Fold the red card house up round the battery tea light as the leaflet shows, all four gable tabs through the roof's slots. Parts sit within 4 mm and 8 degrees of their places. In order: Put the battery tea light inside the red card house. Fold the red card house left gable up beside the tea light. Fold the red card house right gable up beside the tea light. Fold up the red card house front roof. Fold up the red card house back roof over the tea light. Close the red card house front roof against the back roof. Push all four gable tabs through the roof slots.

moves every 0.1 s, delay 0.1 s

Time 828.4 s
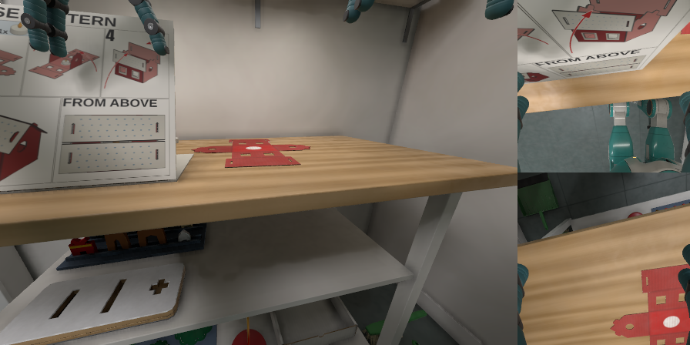C519 R542477309500600500400500497126t500425646i512574647m488574647e611431283 L446480324500600501600500503126t500575645i512426647m488426647e384436282 E499519

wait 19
B500500502
B500499509
B501497518
B502495528
B502494536
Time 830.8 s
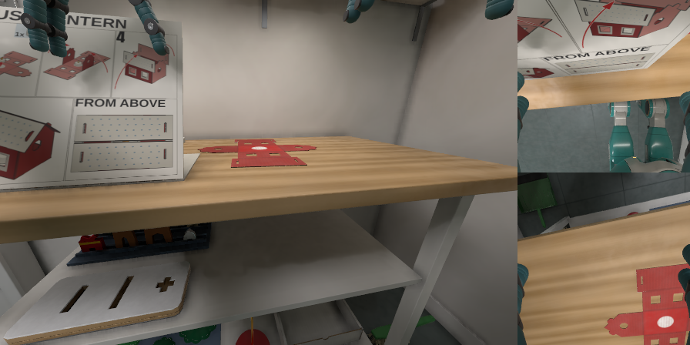C519 R540477310500600500400500495126t500425646i512574647m488574647e610431286 L444480323500600501600500505126t500575645i512426647m488426647e383436280 E499519

B503493544
B503492551
B504491558
B504490564
B504488570
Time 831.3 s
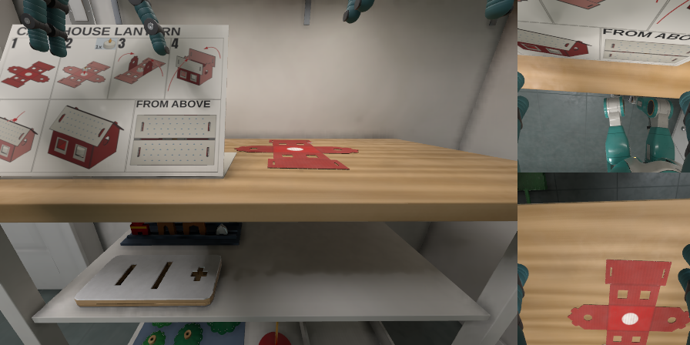C519 R544473310500600500400500495126t500425646i512574647m488574647e614427282 L447476323500600501600500504126t500575645i512426647m488426647e388431284 E499519

B505488575
B505488578
B505488579
B505487581
B505487581
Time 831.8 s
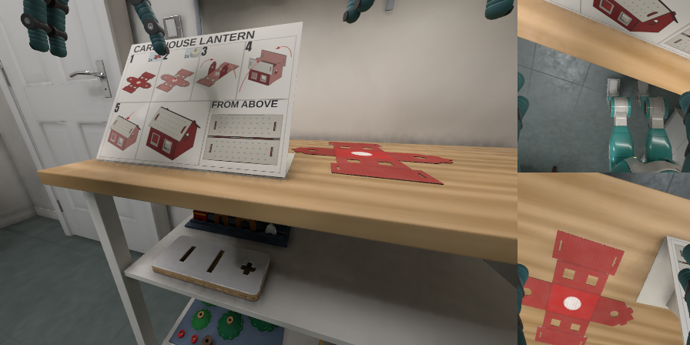C519 R538473308500600500401500490126t500425646i512574647m488574647e608427287 L440477316500600501600500510126t500575645i512426647m488426647e382432270 E499519

B505487580
B505488578
B505488575
B505489571
B504489566
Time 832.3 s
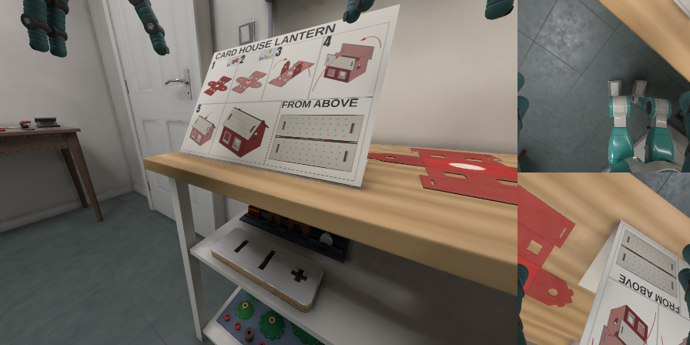C519 R539474308500600500400500492126t500425646i512574647m488574647e609428285 L442477318500600501600500508126t500575645i512426647m488426647e383432273 E499519

B504490561
B504491554
B503493547
B502494539
B501495531
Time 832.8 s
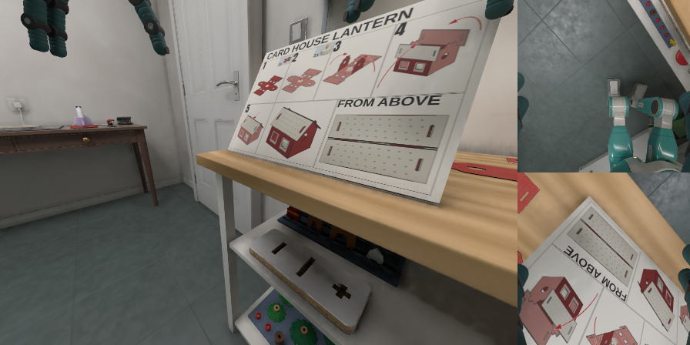C519 R543476309500600500400500495126t500425646i512574647m488574647e613430282 L446479322500600501600500504126t500575645i512426647m488426647e387435281 E499519

B501496522
B501498513
hold
hold
hold
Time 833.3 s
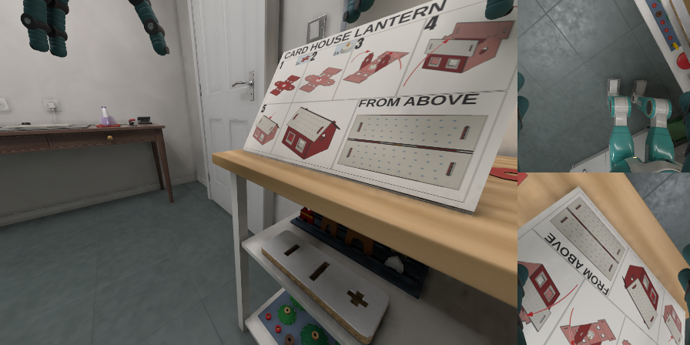C519 R543472305500600500400500495126t500425646i512574647m488574647e613426280 L446476318500600501600500504126t500575645i512426647m488426647e386431276 E499519

hold
hold
R510501494501503500500t500501500i500499500m500499500
R522501487502506500500t500510500i500490500m500490500
R534501480503509499500t500512500i500488500m500488500
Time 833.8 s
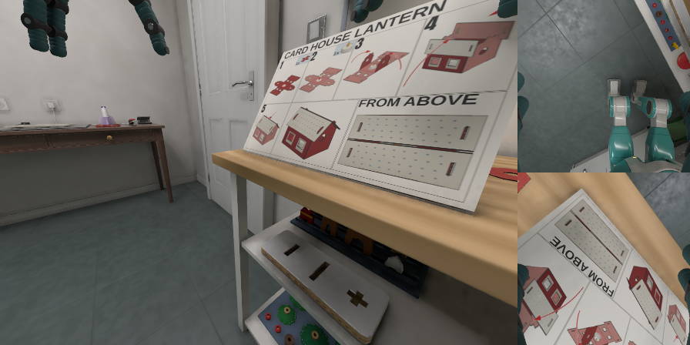C519 R546473304500600501400500498126t500426646i512573647m488573647e614427279 L447476318500600501600500505126t500575645i512426647m488426647e386431275 E499519

R541502476503511499500t500511500i500489500m500489500
R544502474503512499500t500508499i500490499m500490499
R545502474503512499500t500506500i500489500m500489500
R545502475503512499500t500506500i500489500m500489500
R544503477503512499500t500506500i500488500m500488500
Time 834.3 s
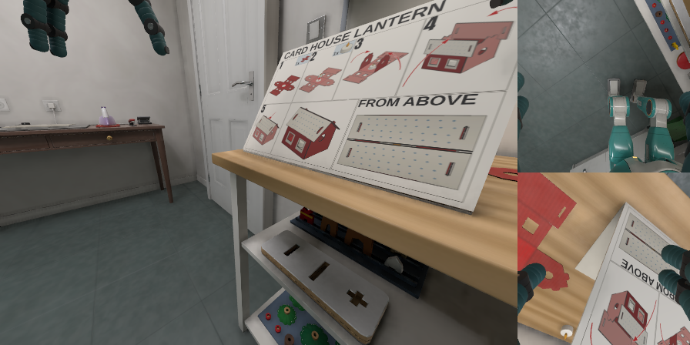C519 R572474290502600508402500521094t500442646i512553647m488553647e633438252 L447476318500600501600500505126t500575645i512426647m488426647e386431275 E499519

R541503484503511499500t500507499i500489496m500489496
R540504491503511498500t500508500i500489492m500489492
R538505500503511498500t500508500i500487485m500487485e504511464
R536505509503511498500t500509497i500494491m500494491e501503471
R535506518502510498500t500509493i500496493m500496493
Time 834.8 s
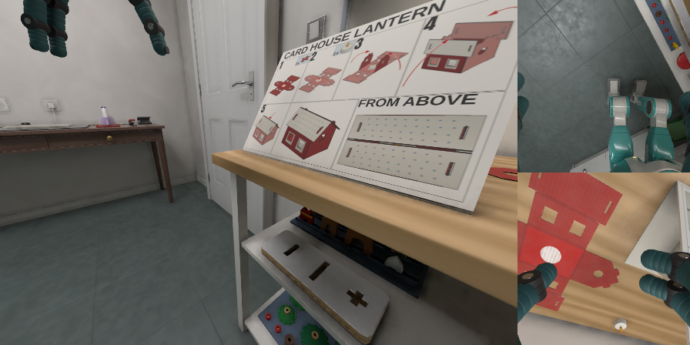C519 R591476287506599513408500540066t500452646i512535636m488535636e638447233 L447476318500600501600500505126t500575645i512426647m488426647e386431275 E499519

R533506525502510498500t500509490i500498496m500498496
R531507532503510498500t500508490
R530508538503509498500t500504494
R529508541503509498500t500503495
R528508542503509498500t500502496
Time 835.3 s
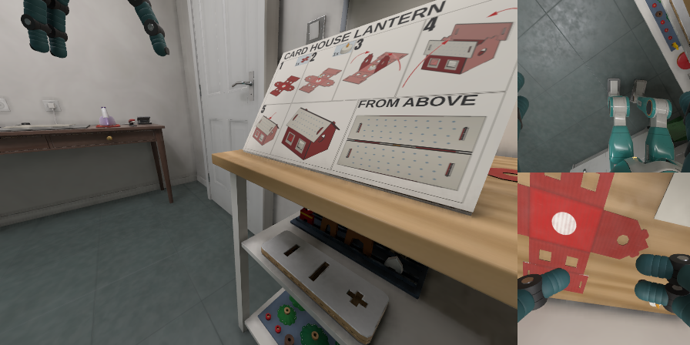C519 R609480303511598515417501556050t500464634i512532631m488532631e638445231 L447476318500600501600500505126t500575645i512426647m488426647e386431275 E499519

R527508542503509498500t500502501i500499500m500499500
R525509541503508498500t500502502i500497499m500497499
R520511541503507498500t500501499i500501500m500501500
R515513541503506498500i500501500m500501500
R509514540502505499500t500500497
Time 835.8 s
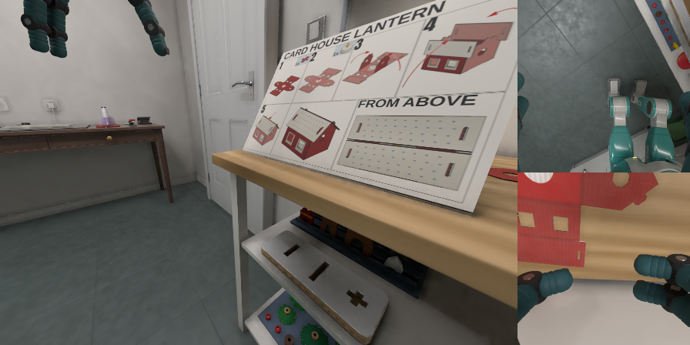C519 R622485326516597517427500568047t500467632i512531630m488531630e636443244 L447476318500600501600500505126t500575645i512426647m488426647e386431275 E499519

R504515539501503499500
R498518538501502499500
R495519537
R492519536
R491520536501500500500e486501531
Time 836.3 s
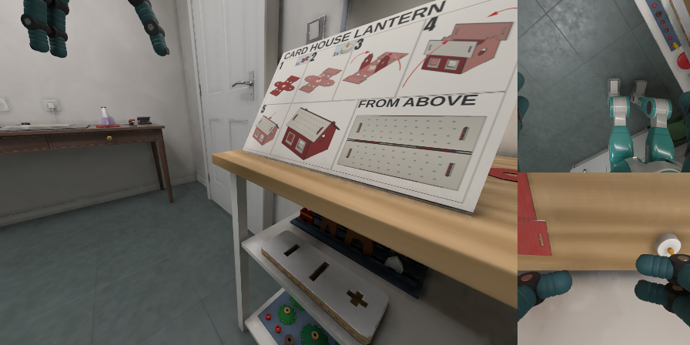C519 R623494346518597517430501571048t500467630i512532630m488532630e632444262 L447476318500600501600500505126t500575645i512426647m488426647e386431275 E499519

R491520536e485503530
R491519536e483506532
R491521535
R491519535
R493517530
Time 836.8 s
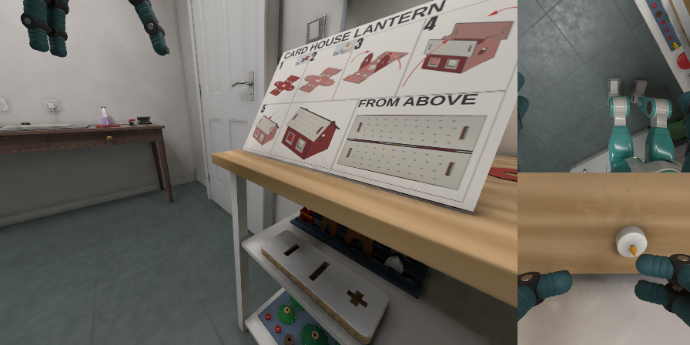C519 R618505366518597518430500571048t500467630i512532630m488532630e622447280 L447476318500600501600500505126t500575645i512426647m488426647e386431276 E499519

R494514524
R496510517
R497507512
hold
R499501502
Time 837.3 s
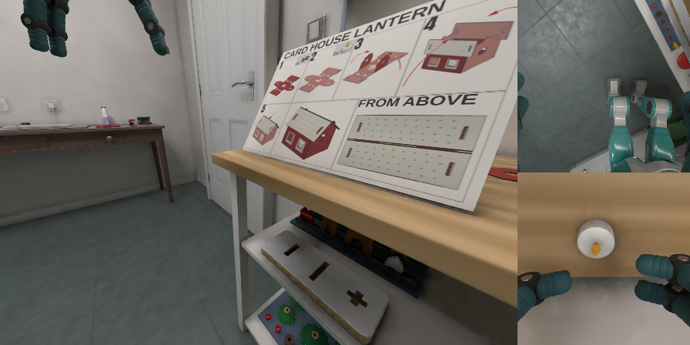C519 R615511376518597518430500571048t500467630i512532630m488532630e613452291 L447476318500600501600500505126t500575645i512426647m488426647e386431275 E499519

R500500500
hold
R501501499
R504509497
R508519495
R506524496
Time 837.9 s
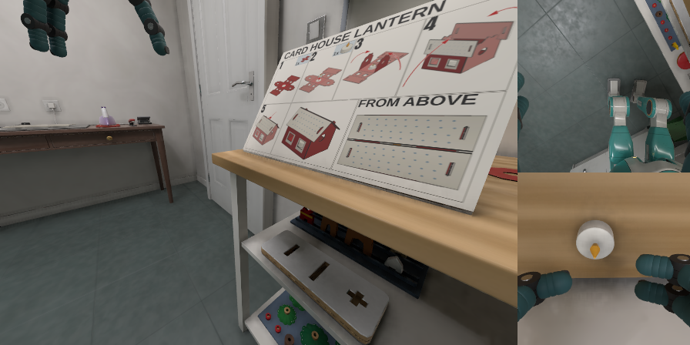C519 R616513376519597518430500571048t500467630i512532630m488532630e614452291 L447476318500600501600500505126t500575645i512426647m488426647e386431275 E499519

R502522499
R500513500
hold
hold
hold
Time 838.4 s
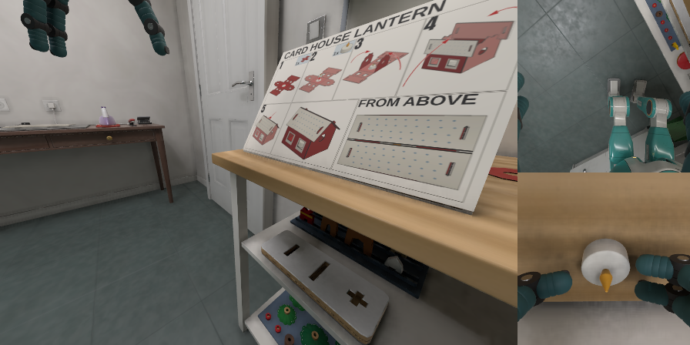C519 R617522375518597518430500571048t500467630i512532630m488532630e615456290 L447476318500600501600500505126t500575645i512426647m488426647e386431275 E499519

R500500500
R500502500
R499504500
R499505500
R500505500
R500504500
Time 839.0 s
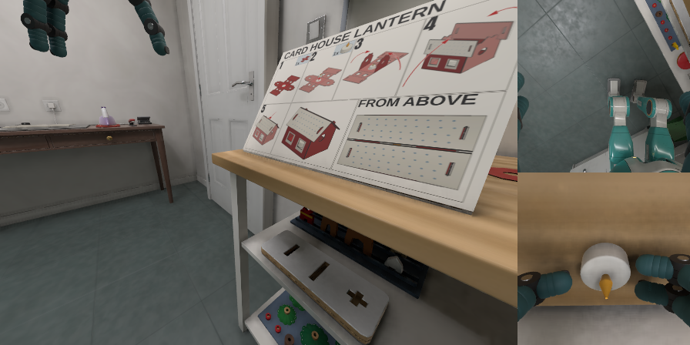C519 R617523375518597518430500571048t500467630i512532630m488532630e615456290 L447476318500600501600500505126t500575645i512426647m488426647e386431275 E499519

R500503500
R500503500
R500503500
R500503500
R500504500
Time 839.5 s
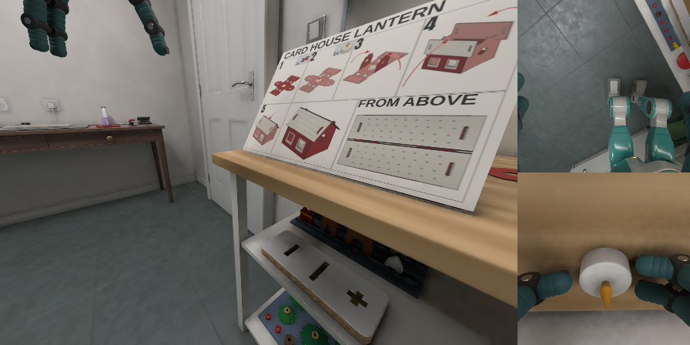C519 R617525375518597519430500571048t500467630i512531630m488532630e615457290 L447476318500600501600500505126t500575645i512426647m488426647e386431276 E499519

R500500500i500501501
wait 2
Ri500501501
hold
Ri500501502
Rt500504500i500496501m500495500
Ri500495500
Ri500495500m500495500
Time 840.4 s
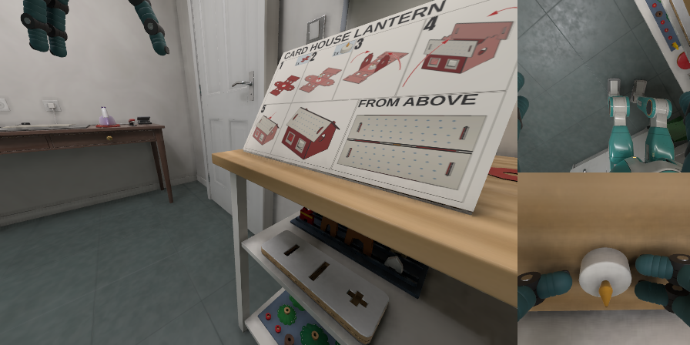C519 R617524375518597519430500571045t500468630i512531631m488530630e615457290 L447476318500600501600500505126t500575645i512426647m488426647e386431276 E499519

Rt500506500i500495500m500495500
Ri500495500m500495500
Ri500495500m500495500
Rt500503499i500495500m500495500
Rt500497499i500501500m500495500
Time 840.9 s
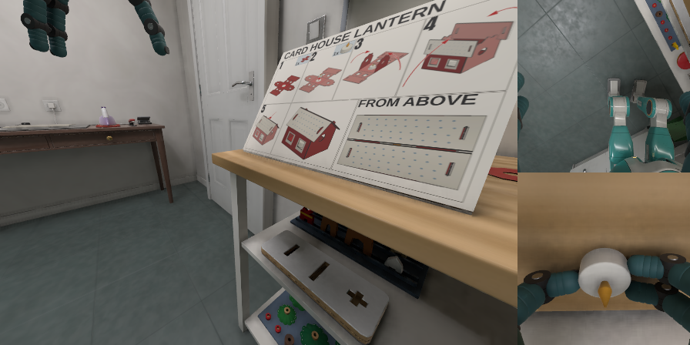C519 R617525375518597518430500571033t500474630i512525630m488523630e615457290 L447476318500600501600500505126t500575645i512426647m488426647e386431276 E499519

Ri500501500m500495500
Rt500501499i500498499m500500499
R500500500t500505498i500496499m500500499
Rt500506498
Rt500505499i500496499m500498499
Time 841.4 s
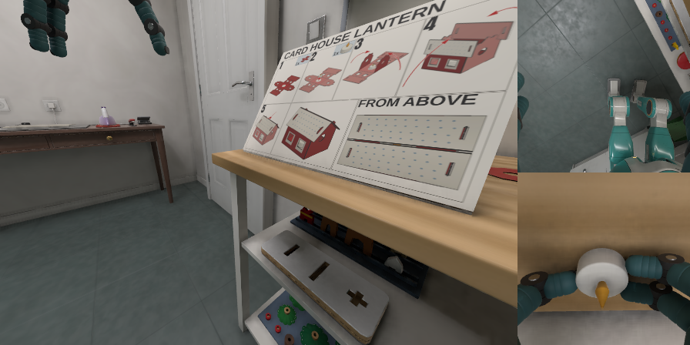C519 R617525375518597518430500571032t500473629i512523630m488520630e615457290 L447476318500600501600500505126t500575645i512426647m488426647e386431276 E499519

Rm500497499
hold
Rt500504499i500495499
Rm500497499
Rt500505499
R500497500
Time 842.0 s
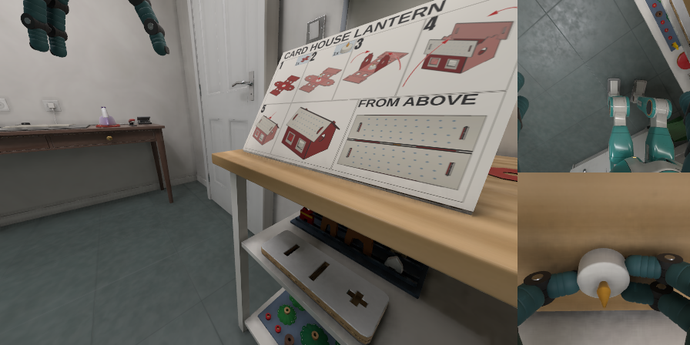C519 R617525375518597518430500571030t500475629i512523630m488520630e615457290 L447476318500600501600500505126t500575645i512426647m488426647e386431275 E499519

R499493499
R497486497m500496499
R496477494i500494498
R496475493t500505498
R495481493
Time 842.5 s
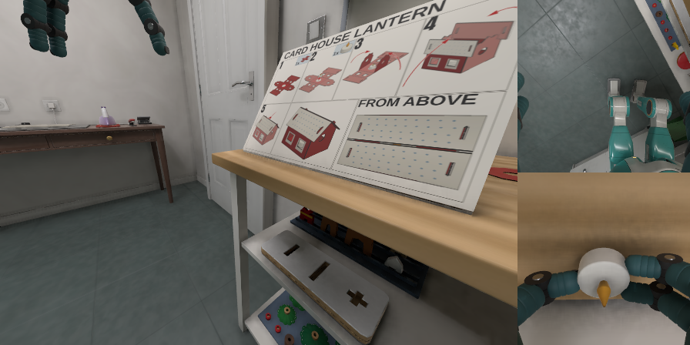C519 R616518373518597518430500571030t500475630i512523631m488520630e616454289 L447476318500600501600500505126t500575645i512426647m488426647e386431275 E499519

R497490494
R499496497
Rt500506498
R500500500
hold
B499499497
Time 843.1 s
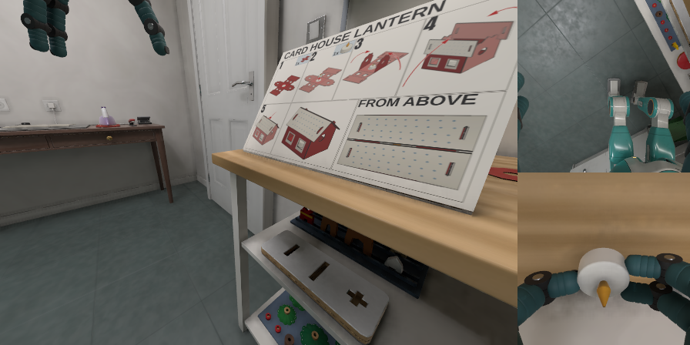C519 R615513371518597518430500571030t500475630i512523631m488520630e618452287 L447476318500600501600500505126t500575645i512426647m488426647e386431275 E499519

B498498489
B496495477
B493492465
B490490454
B488488445
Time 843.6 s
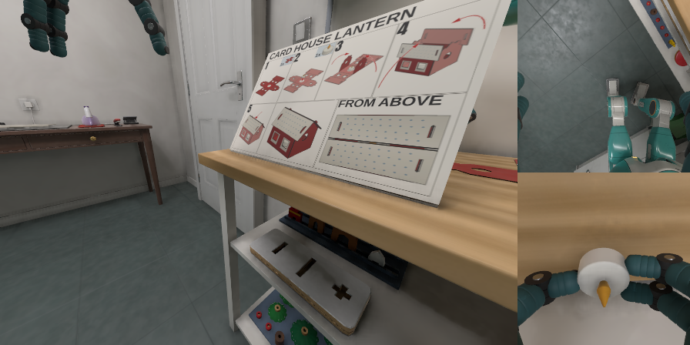C518 R620515367519597518432500573030t500475630i512523631m488520630e621455283 L450478319500600501600500502126t500575645i512426647m488426647e389433278 E499519

B486487437
B485485431
B484484427
B484484425
B483484423
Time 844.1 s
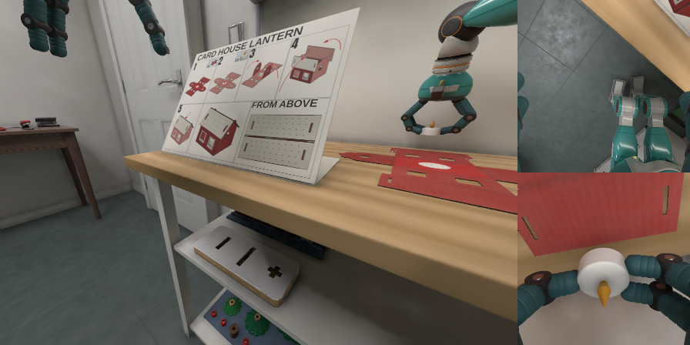C519 R623514365519597517434500575030t500475630i512523631m488520630e622453281 L453476322500600501600500499126t500575645i512426647m488426647e390432283 E499519

Ri500493497 B484485425
B485486429
B486486435
B487487442
B489489451
